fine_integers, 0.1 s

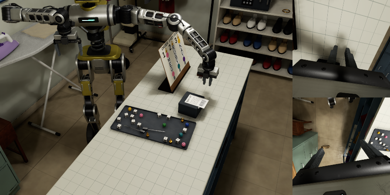R 357 -69 332, 0 0 -100, 0 100 0, 110. L 331 691 95, -14 7 -99, 44 90 0, 23. Base. Camera 1669 393 1113, -77 -4 -64, -2 100 -4
35699,-6853,33181,6,31410,-1,11000,33063,69082,9458,-6709,-29141,-532,2337,0,0,0

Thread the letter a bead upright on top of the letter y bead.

35702,-6845,33178,5,31414,4,11000,36871,65551,10954,-7536,-28707,-724,2337,-2,-2,-1
